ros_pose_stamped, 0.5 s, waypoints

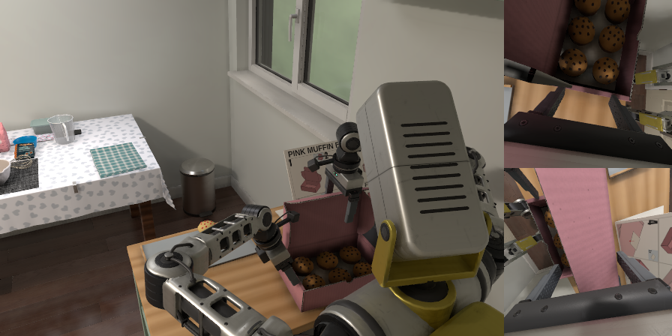R 420 -236 1102, 6 -2 -100, 96 -28 6, 102. L 419 -67 964, -12 -42 -90, -96 28 0, 81. Base. Camera -185 471 1711, 72 -50 -48, -57 -82 0
right_pose: {position: {x: 0.4198, y: -0.2360, z: 1.1023}, orientation: {x: 0.798, y: 0.601, z: 0.018, w: 0.026}}
right_gripper: {position: 0.1023}
left_pose: {position: {x: 0.4192, y: -0.0670, z: 0.9639}, orientation: {x: 0.585, y: -0.779, z: 0.136, w: 0.179}}
left_gripper: {position: 0.0808}
base: {forward: 0.0000, left: 0.0000, turn_left: 0.000}

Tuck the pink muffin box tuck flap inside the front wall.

right_pose: {position: {x: 0.4012, y: -0.1636, z: 1.1022}, orientation: {x: 0.799, y: 0.601, z: 0.004, w: 0.002}}
right_gripper: {position: 0.0993}
left_pose: {position: {x: 0.4197, y: -0.0659, z: 0.9532}, orientation: {x: 0.586, y: -0.782, z: 0.130, w: 0.171}}
